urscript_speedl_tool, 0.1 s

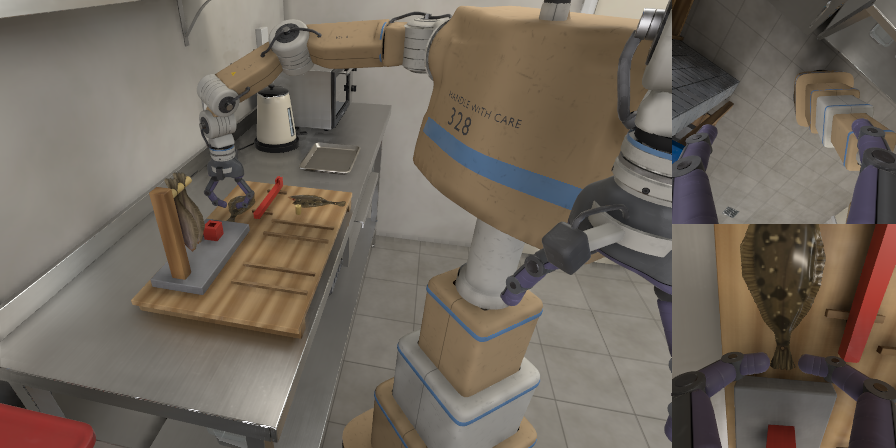R -276 557 936, 1 100 0, 99 -1 -15, 24, tips 0 -20 130, 0 20 131. L 202 263 222, 0 100 0, -45 0 89, 126, tips 0 75 146, 0 -74 147. Base. Camera 1531, 0 54 84, 100 -1 0

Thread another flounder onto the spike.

speedl(in_tool([-0.006, -0.004, 0.025, 0.05, 0.00, 0.00]), a=5) # right
rq_move(206) # right
set_thumb([0.000, 0.000, 0.000]) # right
set_index([0.000, 0.000, 0.000]) # right
speedl(in_tool([0.000, 0.000, 0.000, 0.00, 0.00, 0.00]), a=5) # left
rq_move(0) # left
set_thumb([0.000, 0.000, 0.000]) # left
set_index([0.000, 0.000, 0.000]) # left
set_base([0.000, 0.000, 0.00])
